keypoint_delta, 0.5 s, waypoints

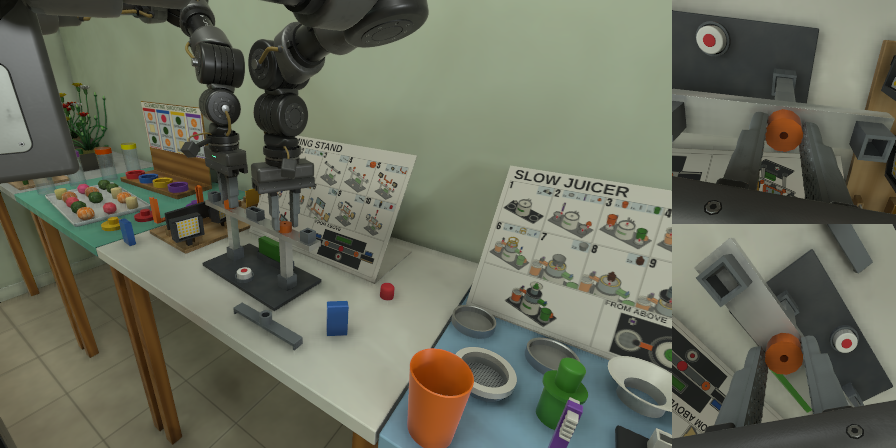R -96 282 638, 0 100 0, -88 0 -47, 28. L -241 283 760, 0 100 0, -69 0 73, 26. Base. Camera 448, 1 41 91, 100 -2 0

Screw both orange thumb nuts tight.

R500500501492500458508500541 L499499501507500492493500506 B500500500
